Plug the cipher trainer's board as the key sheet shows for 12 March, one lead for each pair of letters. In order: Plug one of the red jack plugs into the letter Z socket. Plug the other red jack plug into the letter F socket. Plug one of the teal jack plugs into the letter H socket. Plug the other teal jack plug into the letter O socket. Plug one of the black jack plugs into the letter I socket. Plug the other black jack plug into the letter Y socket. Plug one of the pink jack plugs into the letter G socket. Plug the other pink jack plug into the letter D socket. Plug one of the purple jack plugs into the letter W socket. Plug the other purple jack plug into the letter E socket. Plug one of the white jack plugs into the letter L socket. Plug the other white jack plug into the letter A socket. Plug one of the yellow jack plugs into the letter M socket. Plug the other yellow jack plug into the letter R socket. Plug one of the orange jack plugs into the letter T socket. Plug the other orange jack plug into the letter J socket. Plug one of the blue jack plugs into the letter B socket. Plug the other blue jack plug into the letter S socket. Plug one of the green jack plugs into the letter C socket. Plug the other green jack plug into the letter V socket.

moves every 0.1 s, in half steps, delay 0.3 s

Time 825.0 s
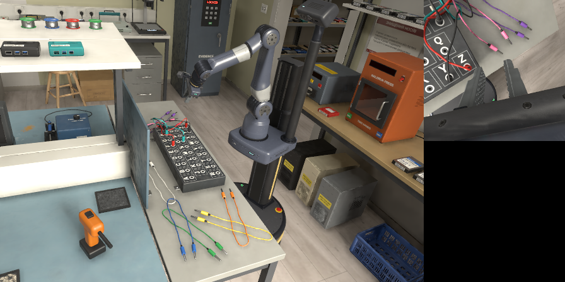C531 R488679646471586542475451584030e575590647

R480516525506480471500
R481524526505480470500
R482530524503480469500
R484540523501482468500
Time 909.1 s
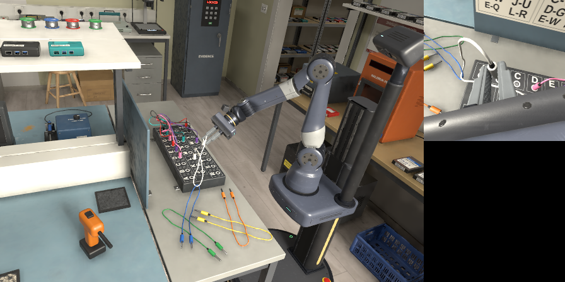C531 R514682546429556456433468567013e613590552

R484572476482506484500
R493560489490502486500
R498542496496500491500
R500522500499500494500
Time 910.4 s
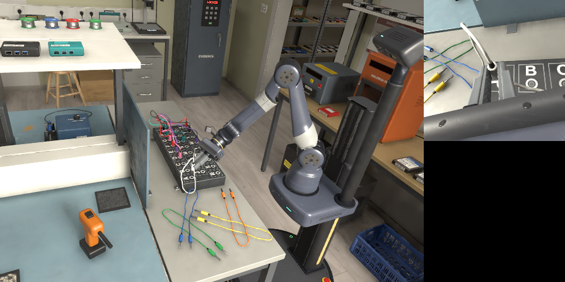C531 R506705535435554447437500578013e586600556

R500512500
R500516500
R502516501
hold
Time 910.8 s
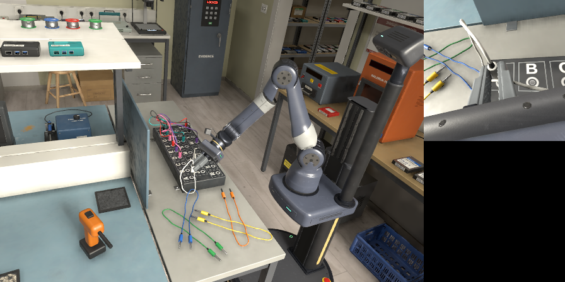C531 R506708535435554447437500578013e584601557

hold
hold
R500510500
R500518500
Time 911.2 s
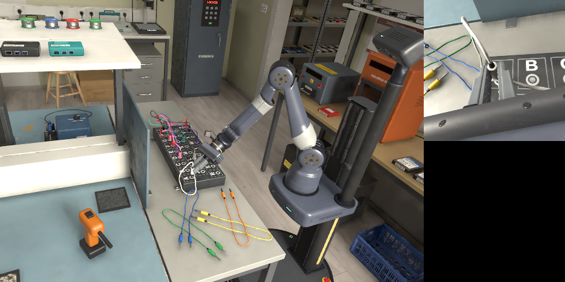C531 R506710535435554447437500578013e581603557

R500524500
R500522500
R500524500
R500526500
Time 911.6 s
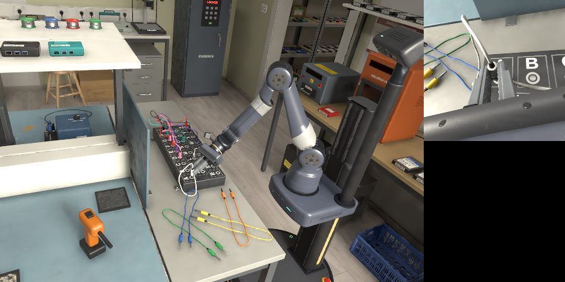C531 R506713535435554447437500578013e580604558

R500520500
R500516500
hold
hold
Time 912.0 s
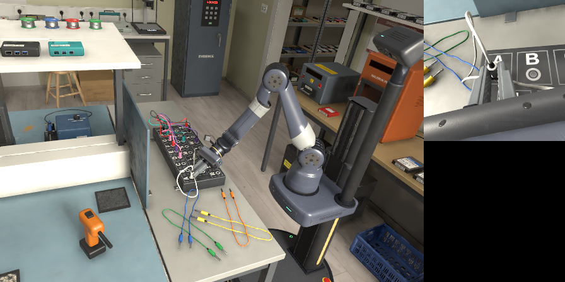C531 R506716535434553446437500578013e576606559

R500510500
R500502500
R500498500
R500494500
hold
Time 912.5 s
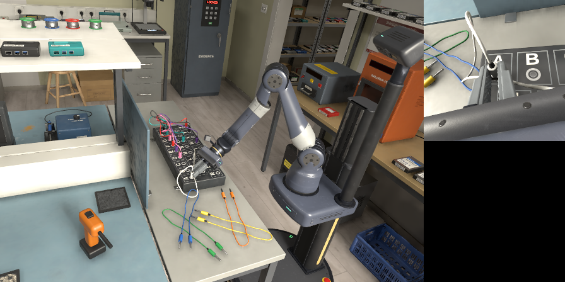C531 R506716535434553447437500578013e576606559

hold
R500494500500500500514
hold
hold
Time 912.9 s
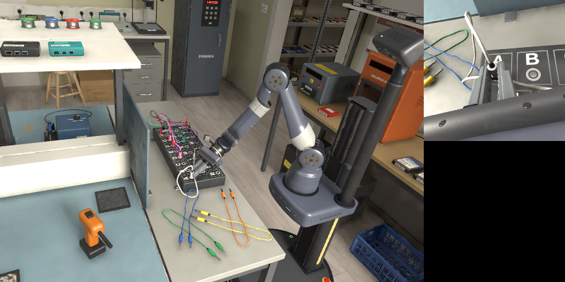C531 R506716535435554447437500578013e577606558

hold
R503498502
R511488509
R520472517
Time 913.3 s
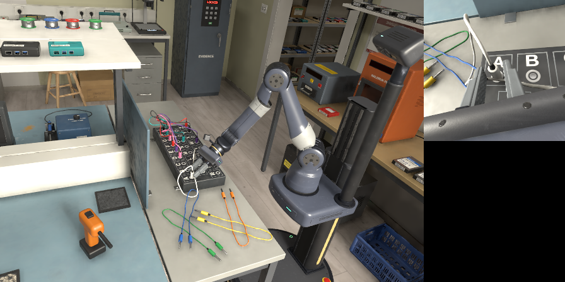C531 R506715535435554447437500578027e578605558

R530452523
R537436528500500500503
R539424531
R538418530502498501500
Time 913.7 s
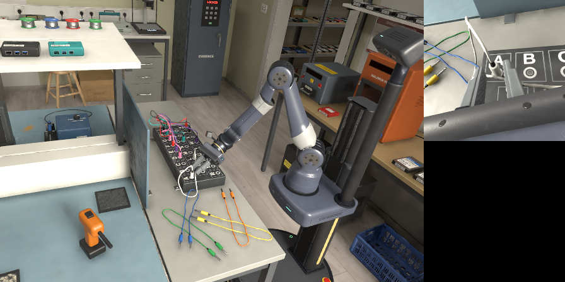C531 R508712537435554447437500578027e581603559

R529428511509490501500
R516448489516480501500
R508466476522474499500
R506480475525474497500
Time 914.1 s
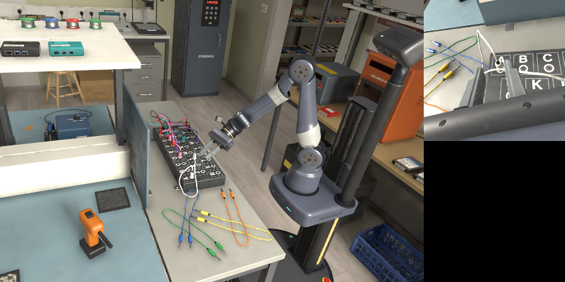C531 R517694544435555447436499577030e599594557

R506490475526474495500
R506492475526474495500
R508494476526474495500
R508494476526476495500
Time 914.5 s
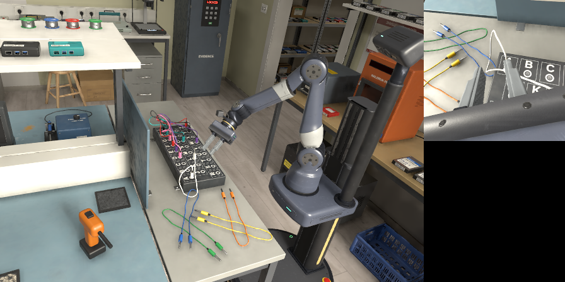C531 R519688539446565446423488563030e609591553

R508496476528478496500
R508496476530478497500
R506496475530478497500
R506496475532478498500
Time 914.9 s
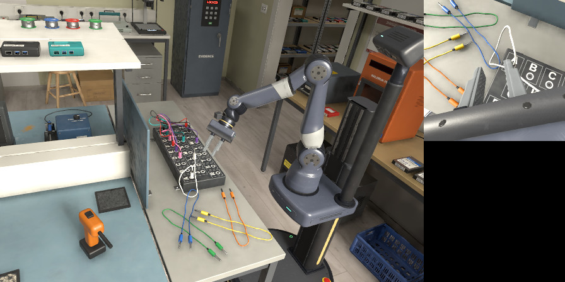C531 R520687534459577452412481544030e611591550

R508498476531480500500
R508498476529480502500
R507498478531480503500
R505498477531482503500
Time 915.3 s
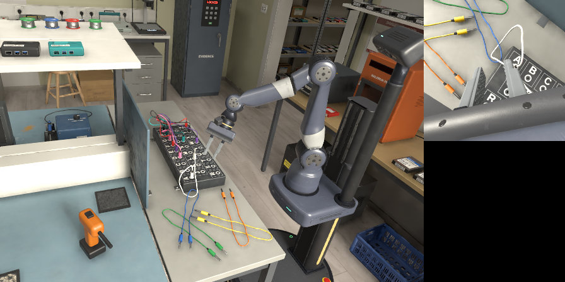C531 R521686528467588465406475524030e613590547

R506498475532482506500
R508498476532482506500
R508498476531482507500
R505498477530482509500
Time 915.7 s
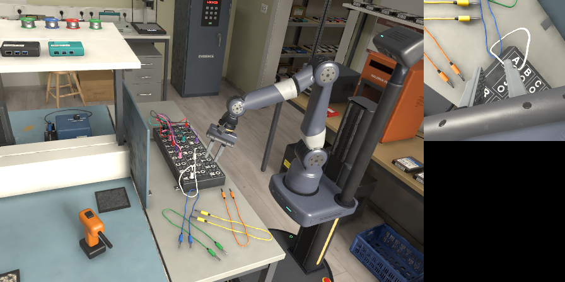C531 R522686523470594482405470504030e614590545

R507498478530482509500
R508498476529482511500
R508500476528480512500
R506500475529480514500
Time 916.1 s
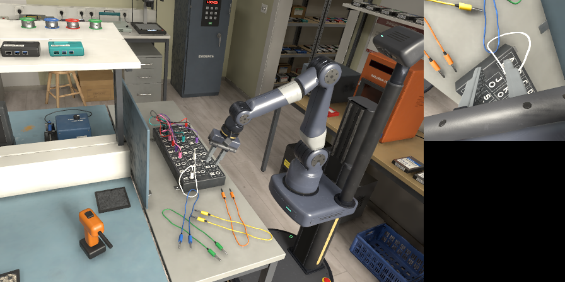C531 R524685518466594500407466483030e615590542

R505500477528482515500
R506500475527482514500
R508502476525480516500
R507506478525478516500
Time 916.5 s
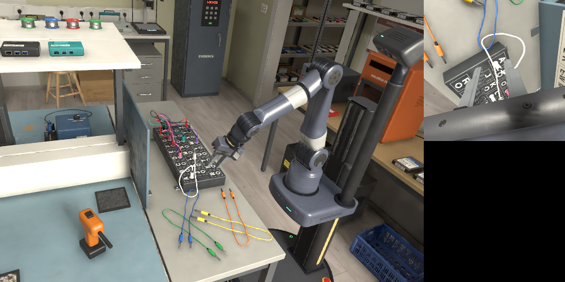C531 R525685512456589515415464462030e615590539

R505508477525478516500
R506510475525478516500
R506514475523478516500
R506518475523478516500
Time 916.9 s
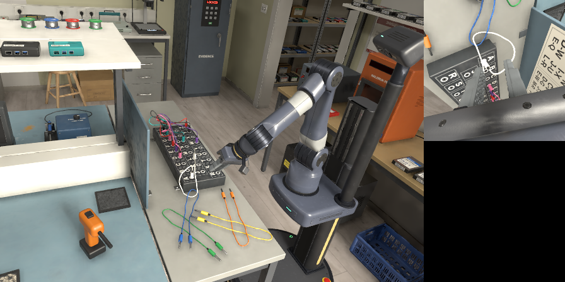C531 R526686508445580523425465445030e614591536

R506524475524476515500
R508530476523474512500
R508540476524474510500
R505550477524474508500
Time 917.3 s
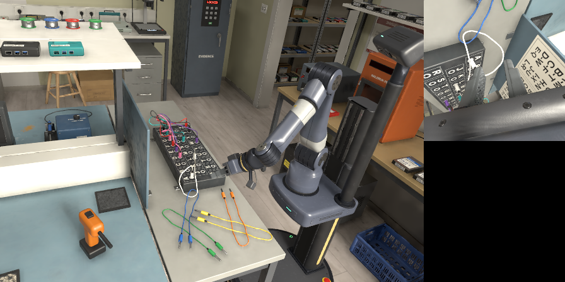C531 R527689501431567527441470425030e612592530

R504570479524476503500
R505584480523478500500
R504586486521484497500
R503578492519490493500
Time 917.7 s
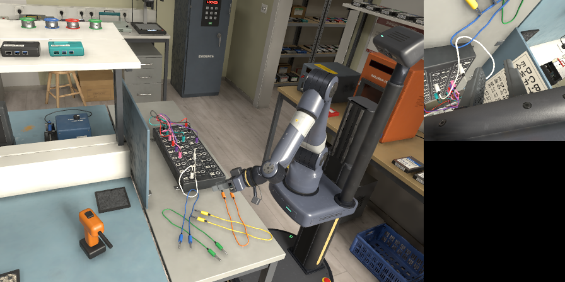C531 R528697497422558524457480412030e607595521

R501560498513494494500
R502542501508498495500
R501520503
R501506503501500498500
